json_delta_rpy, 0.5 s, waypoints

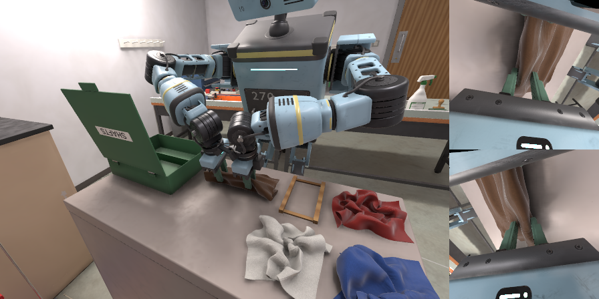R 434 -80 35, -32 1 -95, 95 0 -32, 28. L 431 22 35, -29 0 -96, -96 0 29, 28. Base. Camera 946 226 420, -78 -44 -44, -47 88 -5

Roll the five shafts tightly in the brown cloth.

{"right": {"position": {"x": 10.8, "y": -0.6, "z": 13.8}, "rotation": {"roll": -0.2, "pitch": 0.3, "yaw": 0.1}, "grip": 0.29}, "left": {"position": {"x": 12.2, "y": -0.6, "z": 15.1}, "rotation": {"roll": 0.0, "pitch": -0.1, "yaw": 0.2}, "grip": 0.29}}
